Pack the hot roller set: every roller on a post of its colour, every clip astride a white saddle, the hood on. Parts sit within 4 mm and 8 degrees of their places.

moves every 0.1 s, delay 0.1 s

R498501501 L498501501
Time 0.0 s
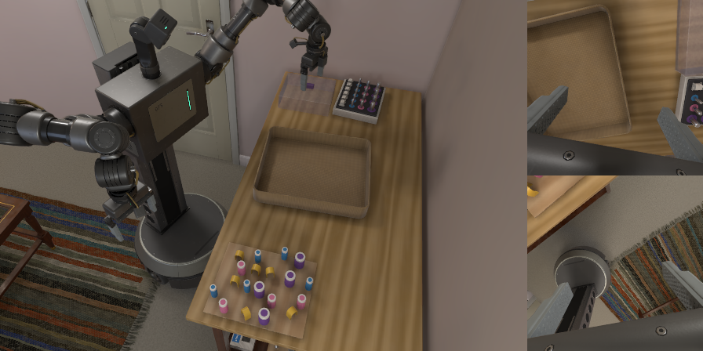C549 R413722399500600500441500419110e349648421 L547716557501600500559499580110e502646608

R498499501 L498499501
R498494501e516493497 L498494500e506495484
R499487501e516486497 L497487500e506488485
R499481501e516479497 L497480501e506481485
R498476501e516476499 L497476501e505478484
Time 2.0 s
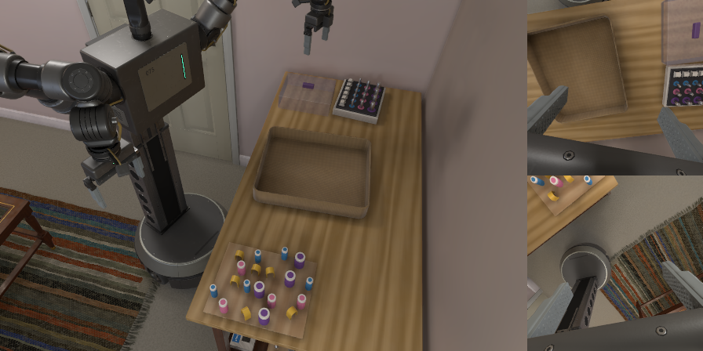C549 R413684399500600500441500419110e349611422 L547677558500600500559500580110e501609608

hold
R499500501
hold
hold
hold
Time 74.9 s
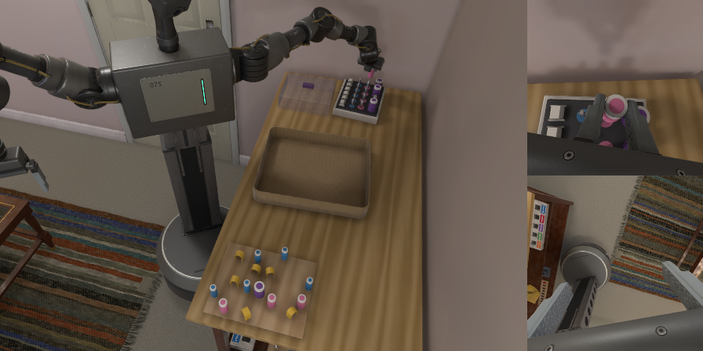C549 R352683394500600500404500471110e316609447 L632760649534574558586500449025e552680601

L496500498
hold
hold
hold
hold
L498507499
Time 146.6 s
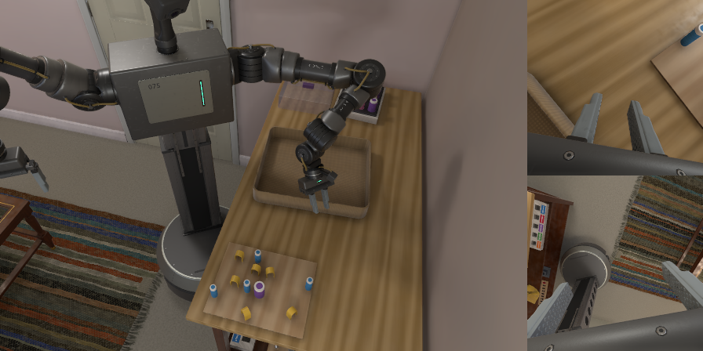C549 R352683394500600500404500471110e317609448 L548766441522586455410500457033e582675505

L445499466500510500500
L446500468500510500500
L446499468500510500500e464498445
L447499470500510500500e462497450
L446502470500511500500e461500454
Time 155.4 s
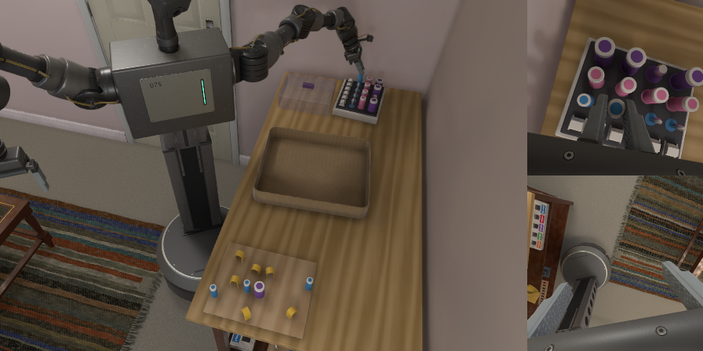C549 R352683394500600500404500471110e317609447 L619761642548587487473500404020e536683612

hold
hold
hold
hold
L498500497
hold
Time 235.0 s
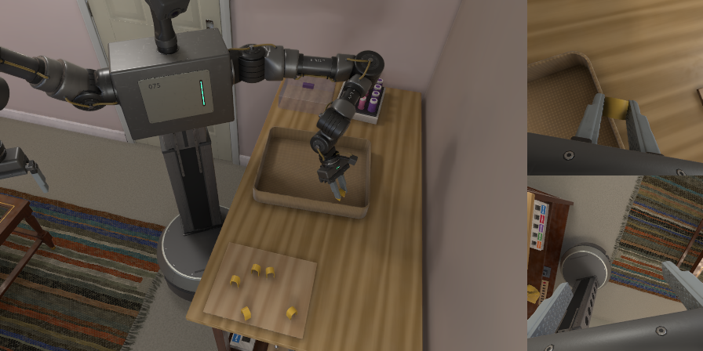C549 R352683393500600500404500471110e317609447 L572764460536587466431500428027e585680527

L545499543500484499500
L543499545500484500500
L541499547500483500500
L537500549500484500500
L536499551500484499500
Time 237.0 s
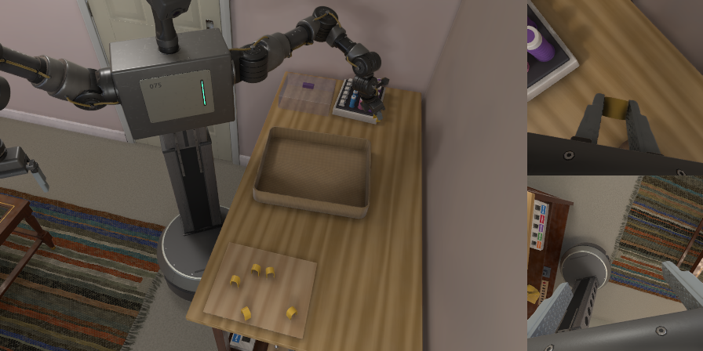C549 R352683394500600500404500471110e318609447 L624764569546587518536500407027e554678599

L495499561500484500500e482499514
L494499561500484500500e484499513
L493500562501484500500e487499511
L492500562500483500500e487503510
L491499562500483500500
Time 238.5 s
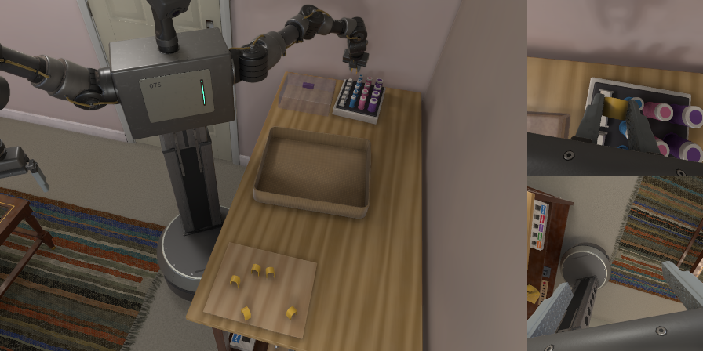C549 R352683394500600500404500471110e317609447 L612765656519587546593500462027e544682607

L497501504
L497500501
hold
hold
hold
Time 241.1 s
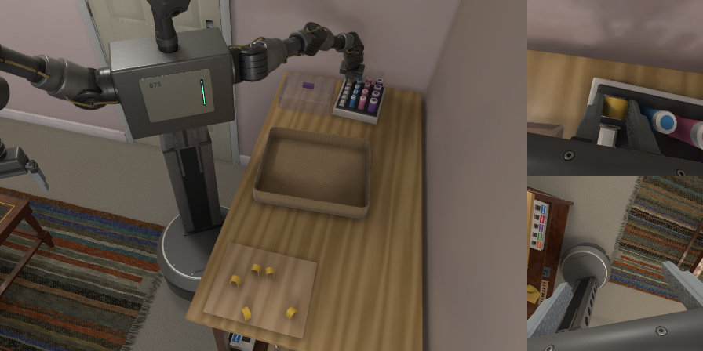C549 R352683393500600500404500471110e317609447 L612782658518587547594500465028e548696602

hold
L498500500500500500510
L498500500500500500509
hold
L499500500
hold
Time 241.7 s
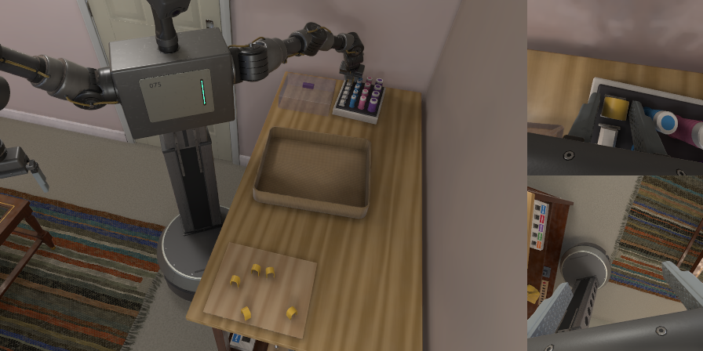C549 R352683393500600500404500471110e317609447 L612782659518587547594500465037e547696603

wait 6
L498499500
hold
hold
hold
L498492499
L498484499
L498475499
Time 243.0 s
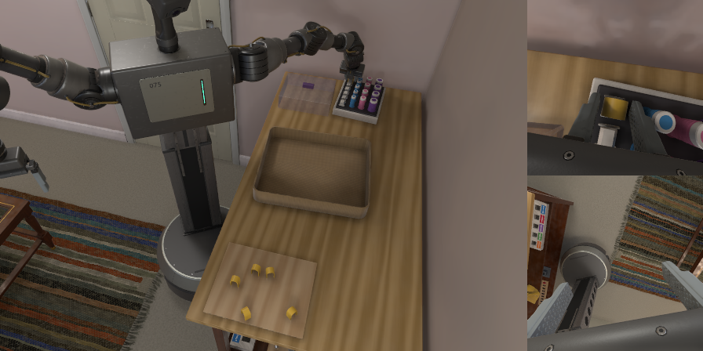C549 R352683393500600500404500471110e317609447 L612781658518587547594500465037e547695603

L498471496499502500500
L499472482499506500500
L498477466498510501500
L498486450498514501500
L498493442497516501500
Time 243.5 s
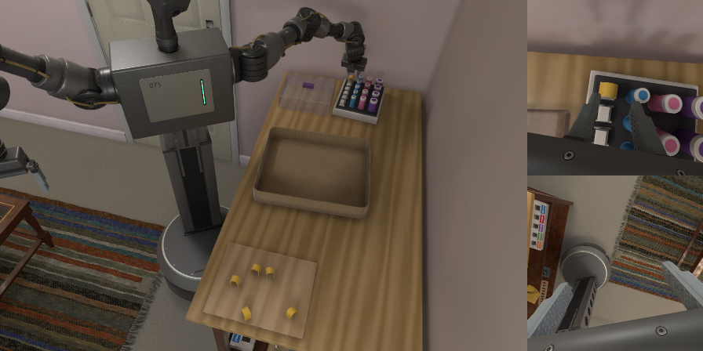C549 R352683394500600500404500471110e317609447 L611768650521587544590500456037e541684609

L497499438497517501500e488495507
L498501438497517502500e494498504
L497501438497517502500e497500502
L497501438497516502500e503499498
L496501439498516502500e506500497
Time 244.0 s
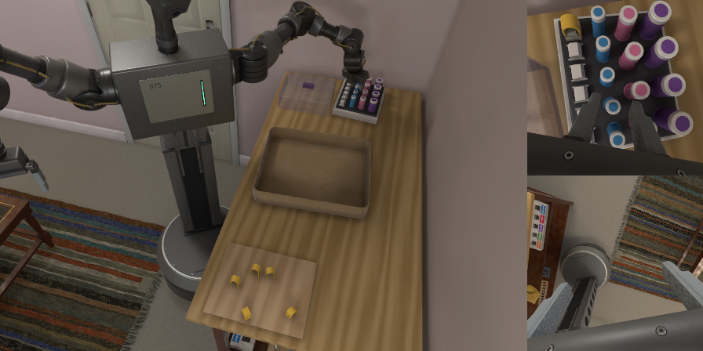C549 R352683393500600500404500471110e318609447 L611767619530590533573500432037e535680613

L495501438498517503500e510501495
L494500438498517503500
L494500438498516503500
L493500439498516502500
L492500438498517502500e518503489
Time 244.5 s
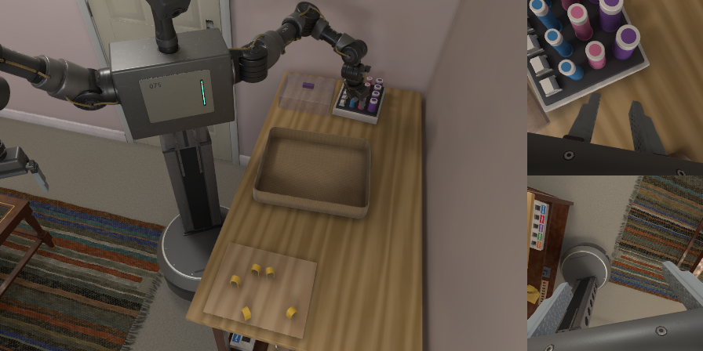C549 R352683393500600500404500471110e318609447 L608768589534592521552501414037e540679610

L490500439498517503500e520505486
L489500440498516503500
L487500440499516503500
L486500440499517503500e527500477
L485500440499517503500e528501475
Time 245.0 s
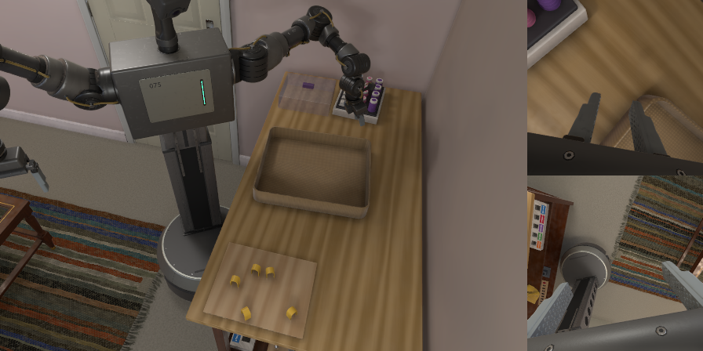C549 R352683394500600500404500471110e317609447 L603768558534593509525500403037e551679602

L484500441499516503500e528503470
L482499441500516503500e531501467
L481499442500516503500e531497462
L480500443500516503500e531493459
L477500442500516503500
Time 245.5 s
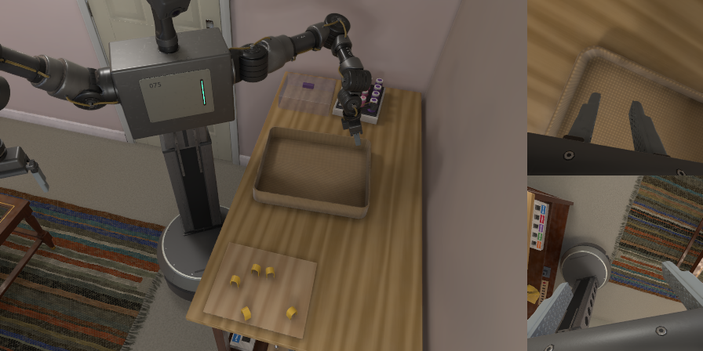C549 R352683393500600500404500471110e317609447 L596768529531595499497500400037e566679587

L475500443500517503500
L474499444500517503500
L473500445500517503500
L471500446501516503500
L469500446501516503500
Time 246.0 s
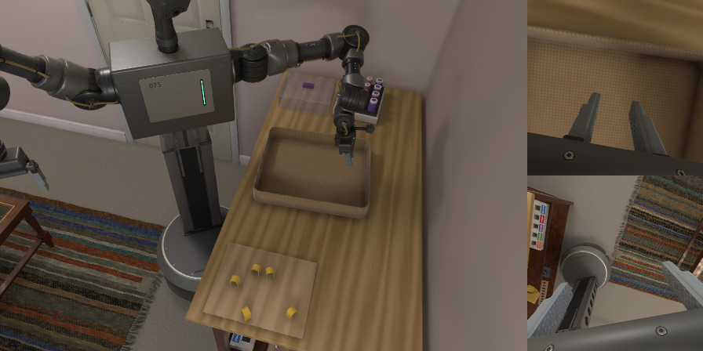C549 R352683393500600500404500471110e317609447 L583768501525597492468500405037e579679563

L468499447501516503500
L466499449501517503500
L465499451501517502500e506499441
L464499452501516502500e501498439
L463499452501516502500
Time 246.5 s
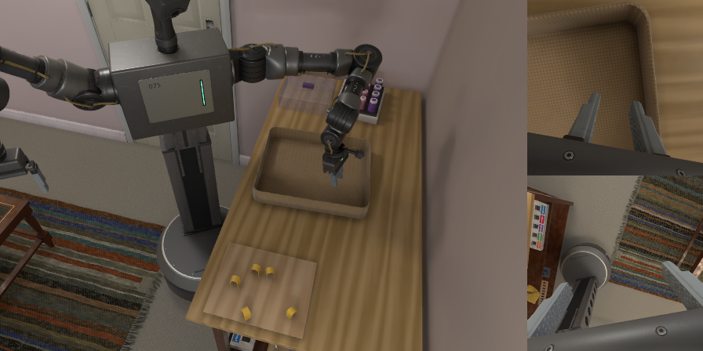C549 R352683393500600500404500471110e318609447 L567768475518598488443500418037e585680534

L461500455502516502500
L461500455502517502500e491498439
Re500501499 L459500455502517502500e485491438
L458499456502516502500e481488439
Re501500500 L457499457502516502500e477491442
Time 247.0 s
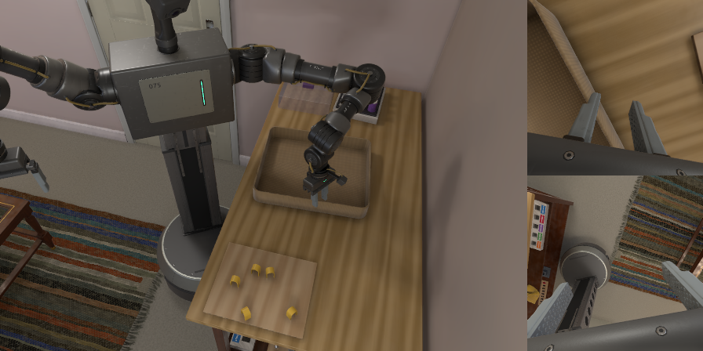C549 R352683393499600500404499471110e318609447 L548769451511599488422501437037e581678503

L456499459502516502500e475497446
L457500460502517501500e472501448
L456498459502517501500e469499450
L455500460502517502500e466498453
L454500462502516502500
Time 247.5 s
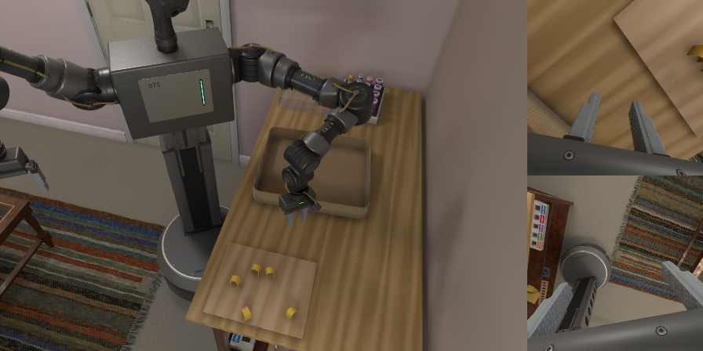C549 R352683393500600500404500471110e317608447 L527768430505599490407500462037e568676475

L454499462502516501500
L454499462502516500500
L454500463502516500500
L453500463503517500500
L453501464503517500500
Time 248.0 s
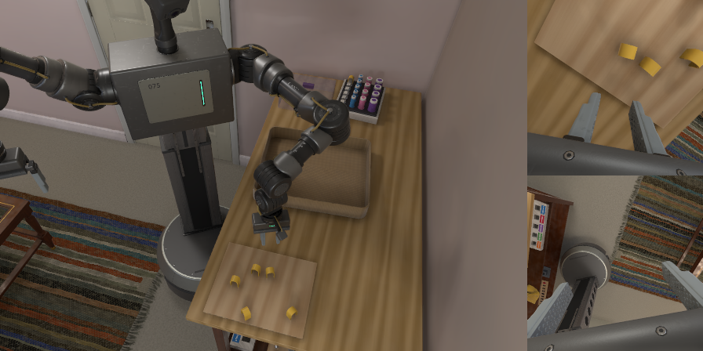C549 R352683393500600500404500471110e318609447 L504768411501600493401500489037e548676454

L453503464502516500500
L455510466502516500500
L458516468502516500500
L466523474502514500500
L476525482501511500500
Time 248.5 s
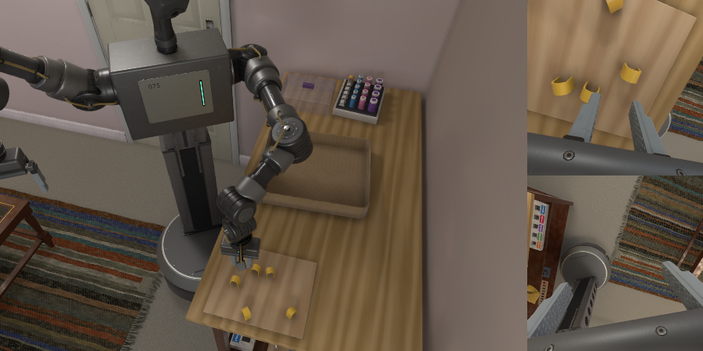C549 R352683393500600500404500471110e318609447 L482773393500600499402500518037e520679439

L488522491500508499500
L495516497500505500500
L499509500
L501503501499501500500
hold
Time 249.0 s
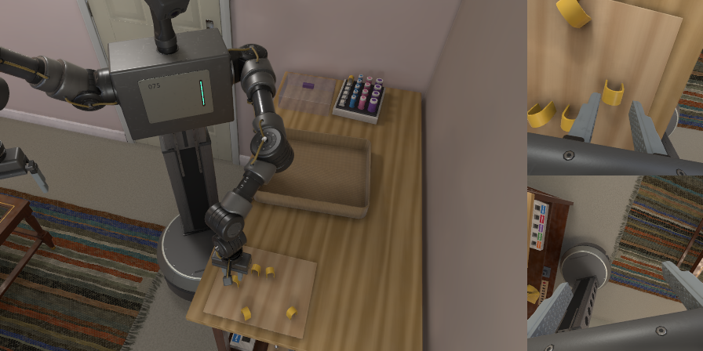C549 R352683393500600500404500471110e318609447 L477782389500600501404500528037e506686436

hold
hold
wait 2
L501500502
hold
hold
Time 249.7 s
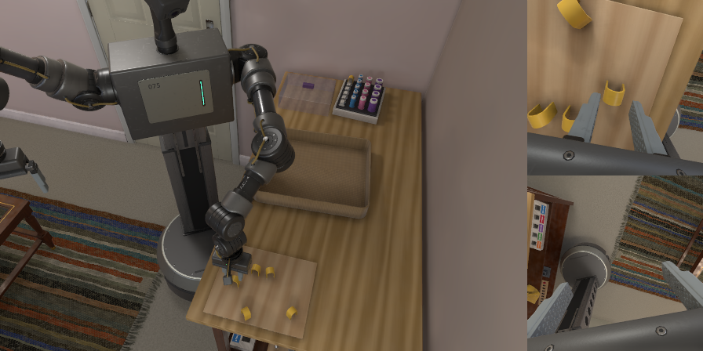C549 R352683393500600500404500471110e318609447 L477782389500600500404500529037e507686436

hold
L499505501500500500504
L500510501500501500500
L500518502
L500521501
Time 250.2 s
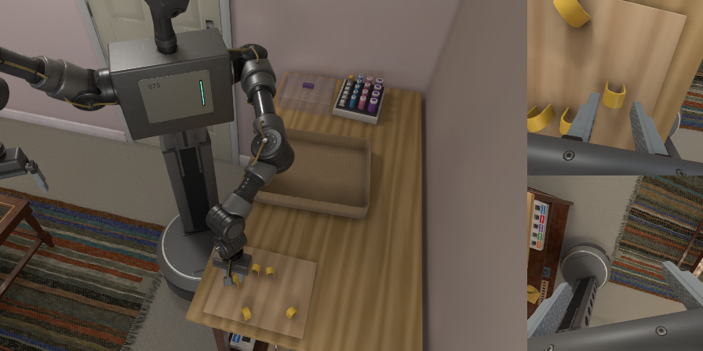C549 R352683393500600500404500471110e318609447 L478784389500600500404500529040e507687436

L499519501
L500512500
L500506501
hold
hold
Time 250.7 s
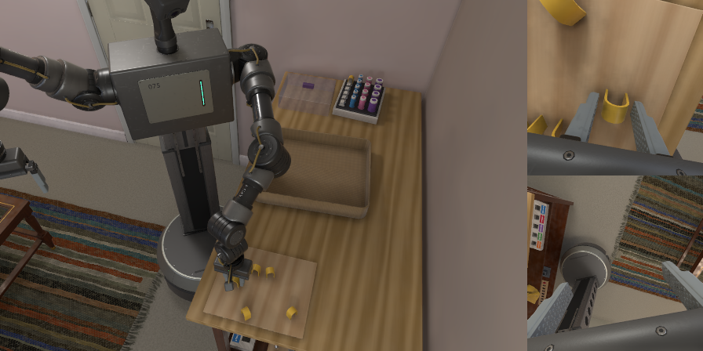C549 R352683393500600500404500471110e318609447 L478792389500600500404500529041e504693437

hold
L500499501500500500483
hold
hold
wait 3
L499496501500499500494
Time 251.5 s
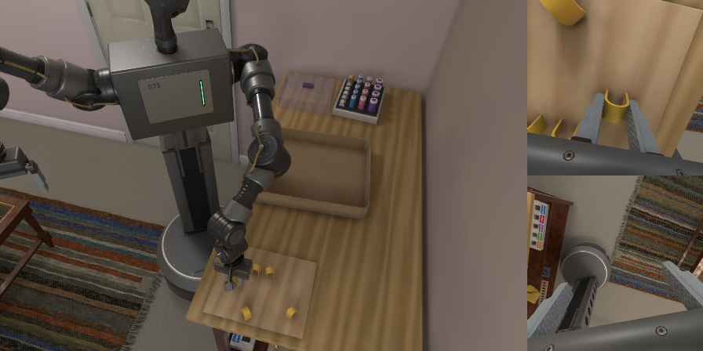C549 R352683393500600500404500471110e318609447 L478791389500600500404500529028e505693437

L500490501500497500500
L503478503500494500500
L507465508500489500500
L513456513500486500500e531467504
L520455520500484500500
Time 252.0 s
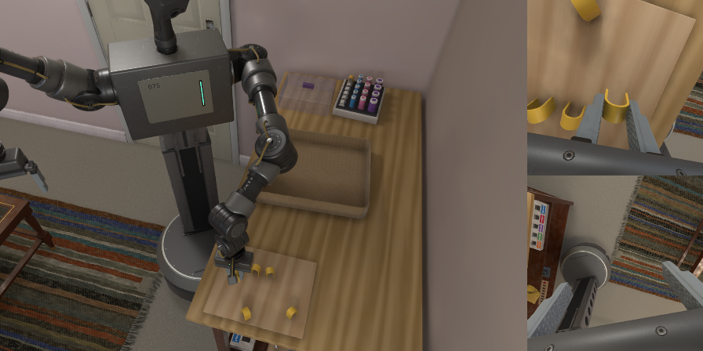C549 R352683393500600500404500471110e318609447 L479781391500600499402500519028e509687437

L527460527501483500500e542465512
L533468532501483500500e548473517
L537479536501483500500e548481521
L540488539501483500500e549482525
L542495541501483500500e548488528
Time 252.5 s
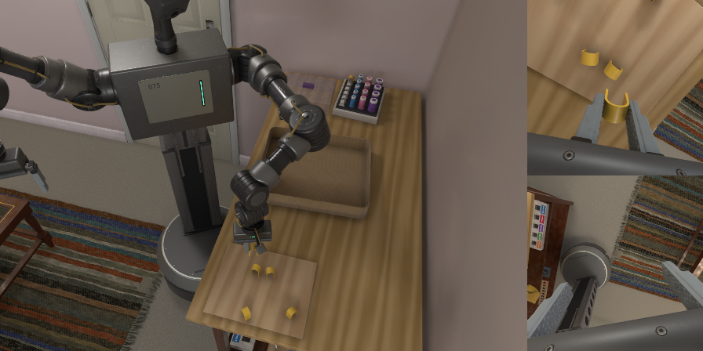C549 R352683393500600500404500471110e318609447 L494765405500600499401500490028e532673444

L543499543501482500500e547494531
L542500543500482500500e547499535
L542500543500482500500e545500538
L541500544501483500500e541501539
L540500544501483500500e539501542
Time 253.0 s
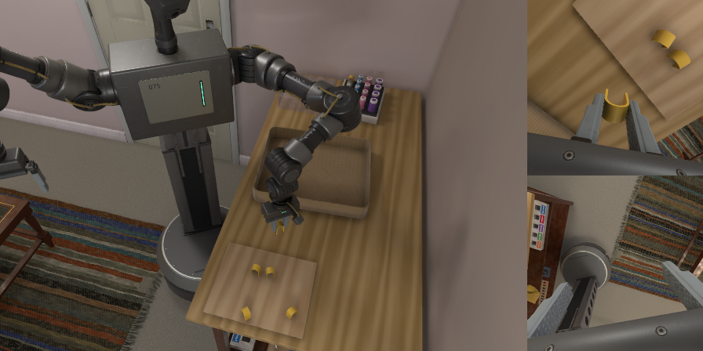C549 R352683393500600500404500471110e318609447 L516764426500600499408500460028e555669460

L540500545500482500500e537501546
L539500545500482500500
L538499545500482500500
L537500547501482500500
L536500547500483500500
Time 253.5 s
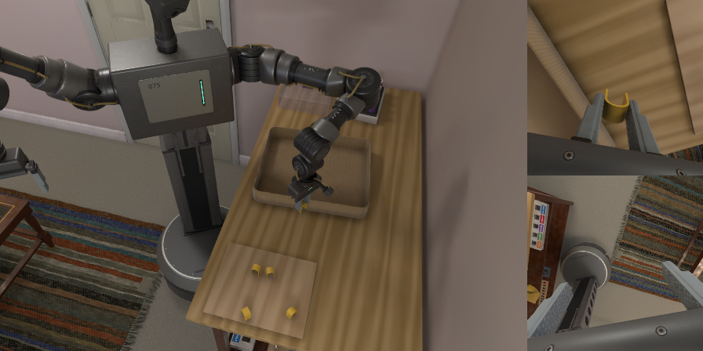C549 R352683393500600500404500471110e318609447 L536764448500600499425499434028e574670484

L536500547500483500500
L535500548500483500500
L534500549501482499500
L532500550501482499500
L531499550500482500500
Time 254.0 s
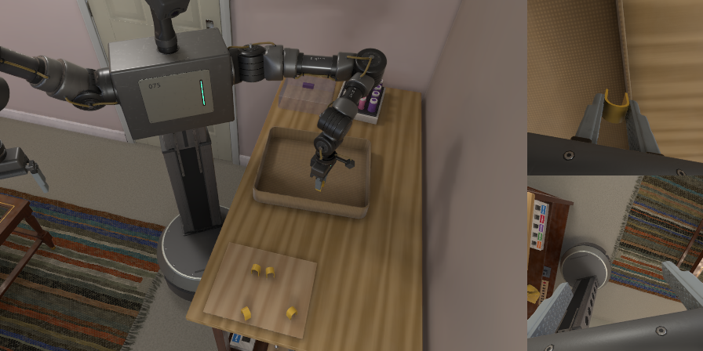C549 R352683393500600500404500471110e318609447 L554765472500600500449500414028e584673516

L530499551500482500500
L528499552500483500500
L527500553501483499500
L526500554501482499500
L525500554500482500500e480507562
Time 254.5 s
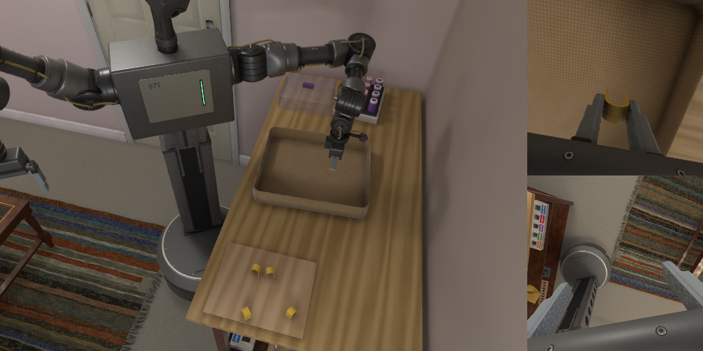C549 R352683393500600500404500471110e318609447 L568764498500600500477500403028e583679551

L523500554500482500500e478498558
Re501501499 L522500556500482500500e476486552
L521500556501482499500e475479546
L519498555500483499500e474471540
L518498556500483499500e473472536
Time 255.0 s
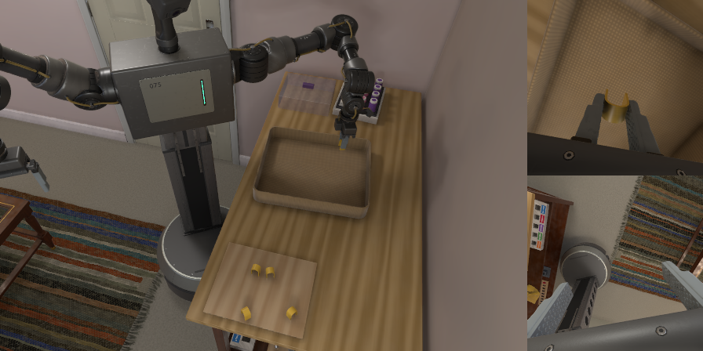C549 R352683394500600500404500471110e318609447 L580765526499600500508500400028e571676579

L516498556500483499500
L515499557500482500500
L514500558500482500500
L515500559500482500500e474496525
L513500558500482499500e474499524
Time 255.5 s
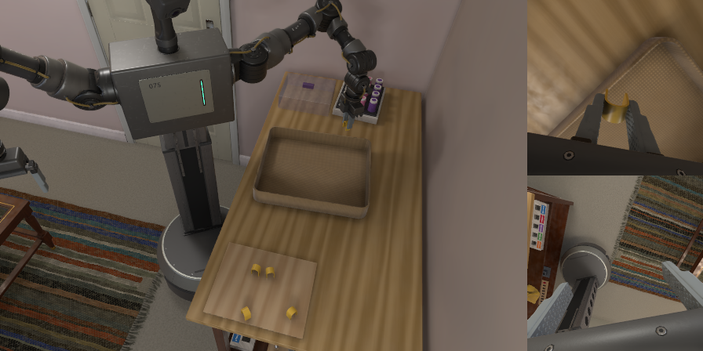C549 R352683393500600500404500471110e317609447 L589764554500600500538500407028e557667596

L512500558500482500500e478499519
L510500558501482500500e481497515
L509499558501482500500e484499512
L509499558501483499500e487501510
L509499559500483499500e488502509
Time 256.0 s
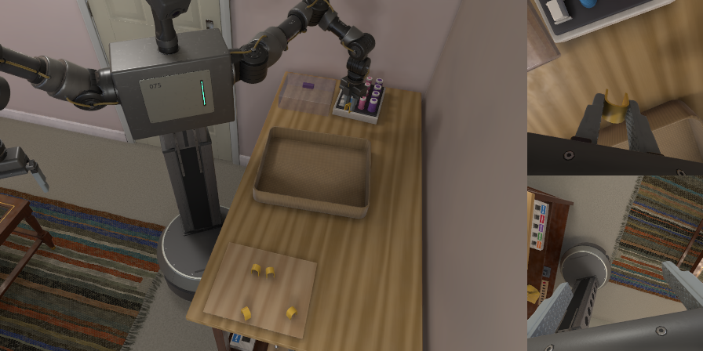C549 R352683393500600500404500471110e318609447 L595764583500600500564500424028e546666605

L509500559500482500500e494505505
L508500558500482500500
L507499559501482500500
L506500558501483500500
L506500554501484500500
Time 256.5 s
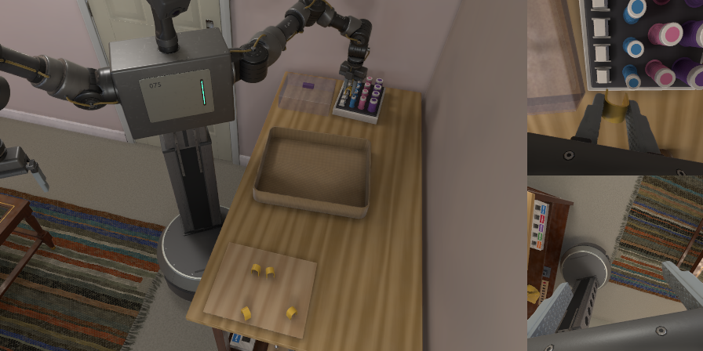C549 R352683394500600500404500471110e317609447 L599765613499600499585500447028e543667608

L506501547501486499500
L504503535501489499500e513516491
L502504522501493500500e513516493
L501503511500496500500
L500501504
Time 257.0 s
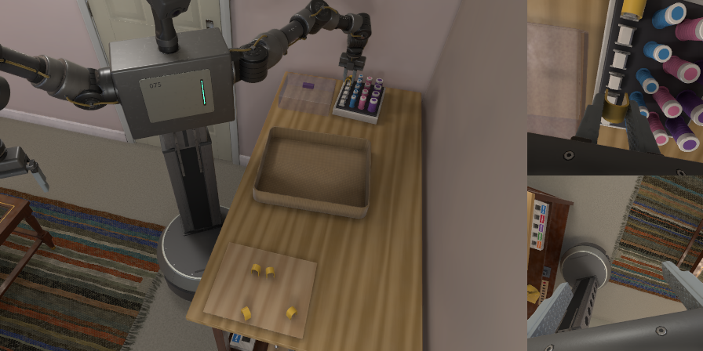C549 R352683394500600500404500471110e317609447 L601766631500600500593500464028e549673604

hold
hold
hold
hold
L498499499
hold
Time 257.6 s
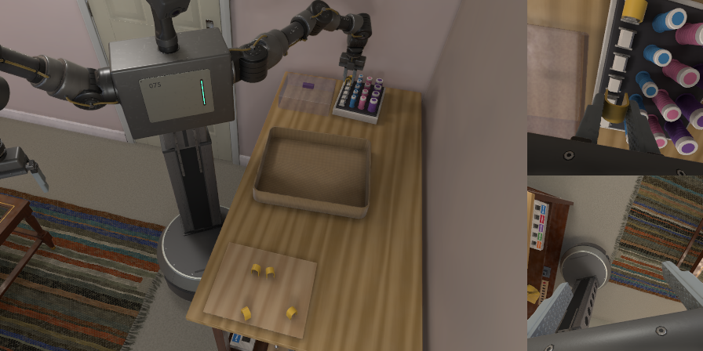C549 R352683393500600500404500471110e317609447 L602766632500600500594500465028e550675603

L497499499
hold
hold
hold
L500505500
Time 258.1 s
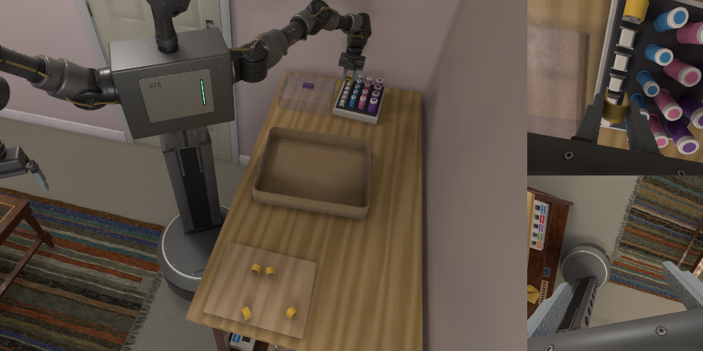C549 R352683393500600500404500471110e317609447 L601766632500600500594500465028e549674604

L500512500
L500521499
L499525500
L499524500
L499519500
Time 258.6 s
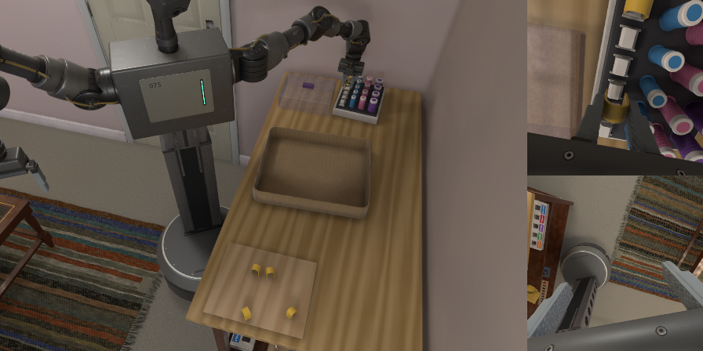C549 R352683393500600500404500471110e317609447 L601775632500600499594500465028e551680602

L498515499
L498512499
L498509500
L499507500
L499504500
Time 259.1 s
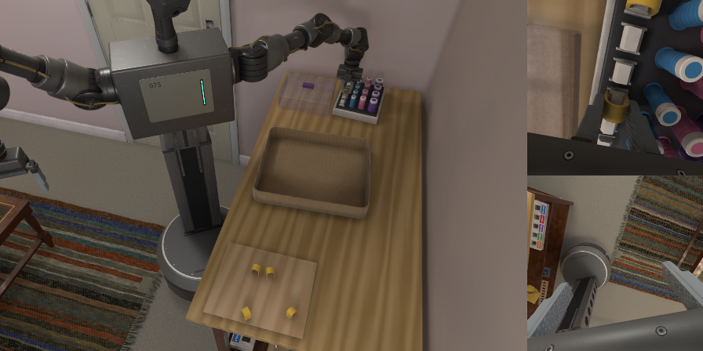C549 R352683393500600500404500471110e317609447 L601782632500600500594500465028e552686601

hold
hold
hold
L499501499500500500512
hold
hold
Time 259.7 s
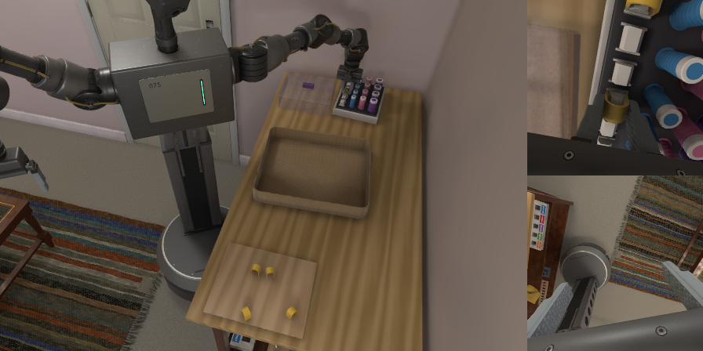C549 R352683393500600500404500471110e317609447 L601782632500600500594500465028e553687600

R499500500
L498498500
L498492500
L497484499
L497471496
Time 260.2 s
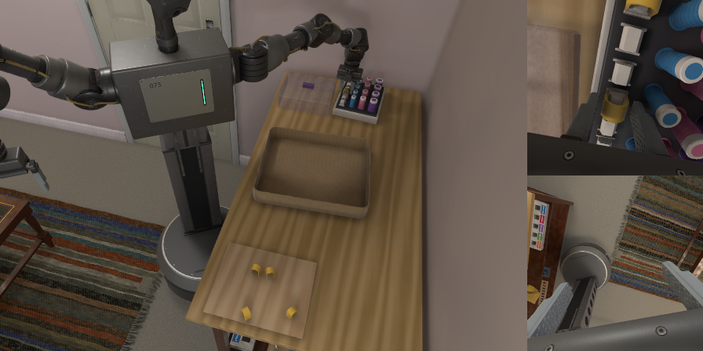C549 R352683393500600500404500471110e317609447 L602781632500600500594500465040e552686601

L495459492
L493453483
L491455475
L489466469
L489481469
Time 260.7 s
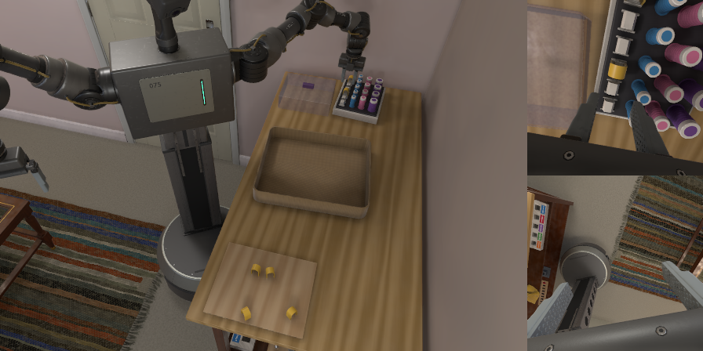C549 R352683393500600500404500471110e317609447 L599761624500600501594500465040e544670607

L491493474
L495498483
L497500492
hold
hold
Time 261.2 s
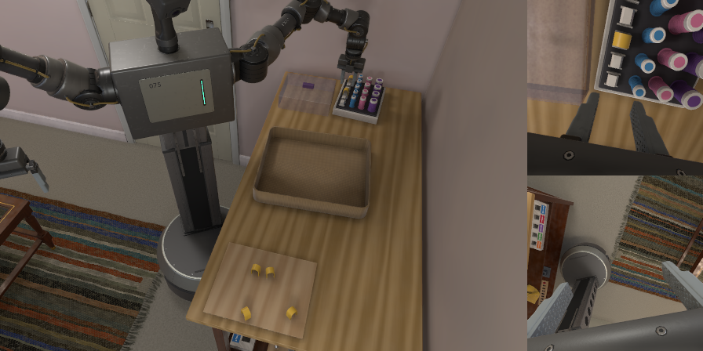C549 R352683393500600500404500471110e317609447 L596758615500600500594500465040e539666610

hold
hold
L499499499
L502499496
L507497489498500499500
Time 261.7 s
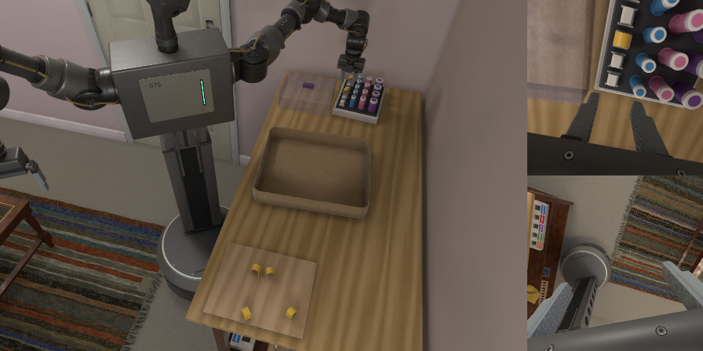C549 R352683393500600500404500471110e317609447 L596758615500600500594500465040e539666610

L513494481497500499500
L518490471496501499500
L522488461494501499500
L525487451493502500500e522494483
L526487442491502500500e527493478
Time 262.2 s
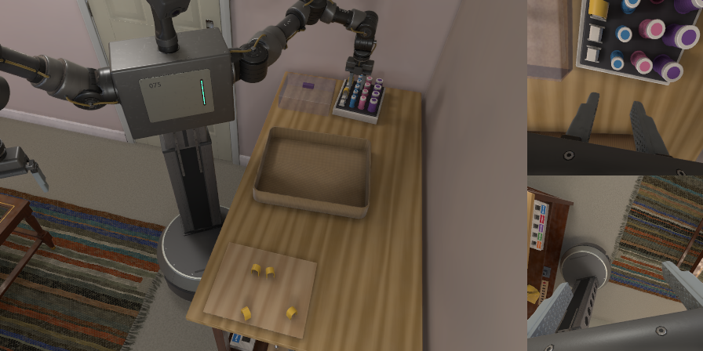C549 R352683393500600500404500471110e317609447 L605754601501600493593496464040e544665607

L525486431490502502500e530494474
L522486421488502503500e531496471
L517487411487503505500e533499467
L510488402486504508500e535499461
L502489393485505511500e536503457
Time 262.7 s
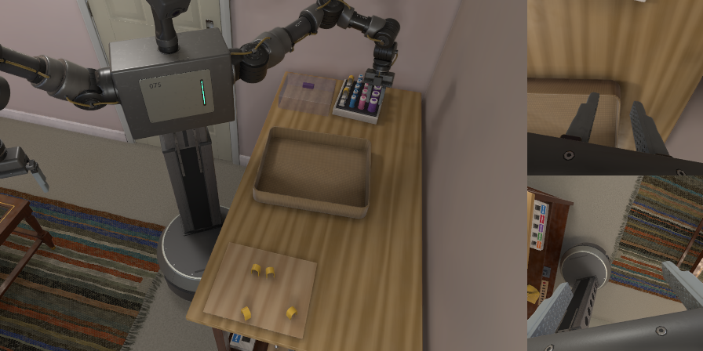C549 R352683393500600500404500471110e318609447 L616748563495597474592494461040e558662594

L491491389484505515500e535509454
L478492385484505519500e533512452
L465494386485505523500e531517449
L453496388486507525500e527522446
L447499395487510524500e524529445
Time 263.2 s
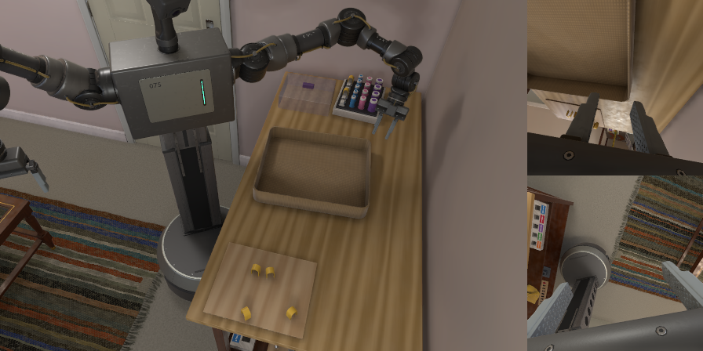C549 R352683393500600500404500471110e318609447 L608744507464581453587512453040e575667570

L447508402487514517500
L452520405485519504500
L460530408482523490500
L462534405479525481500
L461531402477524476500e498540436
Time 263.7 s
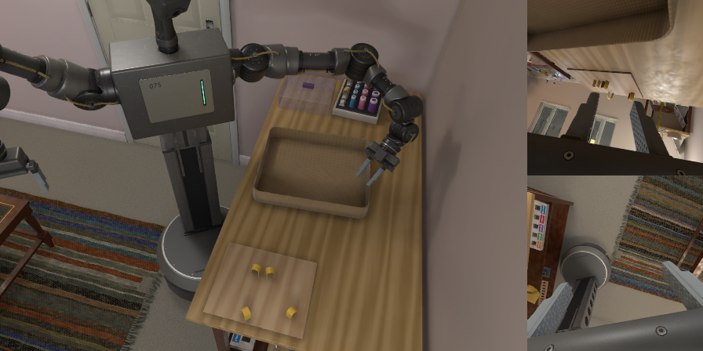C549 R352683393500600500404500471110e318609447 L584753459440564452567506426040e584684542

L455526399476523475500e491539435
L448519398474522474500e486538435
L442510400474521475500e481531435
L435503403474520475500e475529435
L431498411477517477500e471523436
